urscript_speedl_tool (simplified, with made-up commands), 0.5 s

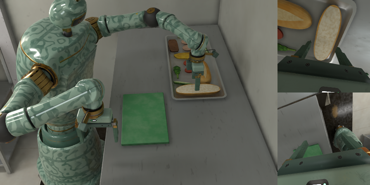R -186 816 807, 0 100 0, -100 0 6, 110. L 210 893 1217, 0 100 0, 1 0 -100, 82. Base. Camera 1774, -4 61 79, 100 6 0

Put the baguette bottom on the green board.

right: speedl(in_tool([0.000, 0.000, 0.000, 0.00, 0.00, 0.00]), a=5)
right: rq_move(0)
left: speedl(in_tool([0.014, 0.003, 0.070, 0.00, -0.01, 0.03]), a=5)
left: rq_move(65)
set_base([0.000, 0.000, 0.000])
